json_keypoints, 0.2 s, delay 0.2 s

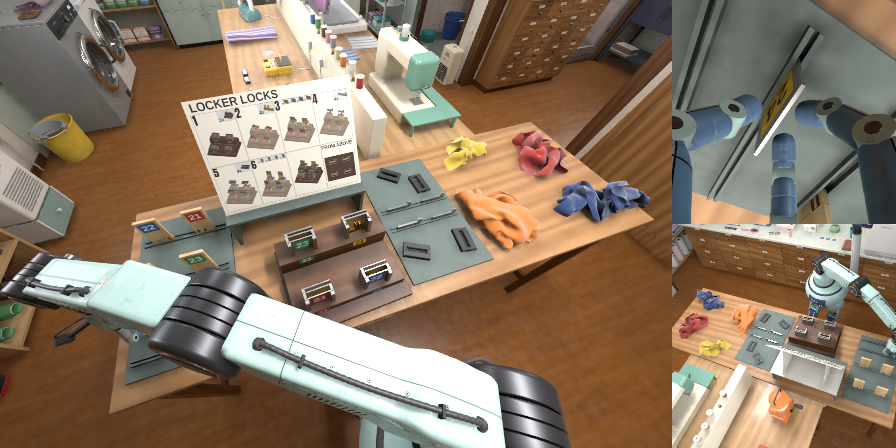R 255 646 70, -1 -1 -100, 98 18 -1, 25, tips 0 -26 146, 15 9 147, -15 8 146. Base. Camera 42 201 715, 55 -8 -83, -14 -99 0
{"arm": {"points": [255.4, 646.8, 189.9, 232.6, 641.8, 70.1, 276.7, 649.8, 69.7], "thumb": [0.0, -26.4, 146.5], "index": [15.2, 9.0, 146.8], "middle": [-15.0, 8.5, 146.5]}, "base": [0.0, 0.0, 0.000]}

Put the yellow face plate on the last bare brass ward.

{"arm": {"points": [255.6, 646.7, 190.2, 237.5, 642.7, 70.3, 272.2, 649.0, 70.0], "thumb": [0.0, -21.0, 147.6], "index": [11.2, 7.0, 146.8], "middle": [-11.0, 6.5, 146.5]}}
